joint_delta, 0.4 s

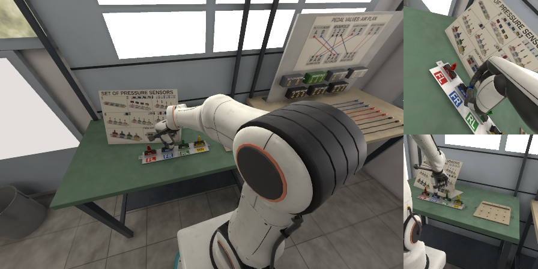R joints -13 -2 125 9 25 -26, 561 157 916, -1 1 -100, 93 36 0, 0, tips 24 52 154, 26 81 156, 9 64 89, -14 61 79, -31 60 72. Torso joints 422. Base. Camera 19 132 1492, 68 -21 -70, -30 -95 0

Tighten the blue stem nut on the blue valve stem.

R449492509173506960500t502510496i502491496m500500500r500500500l501499501 B500500500
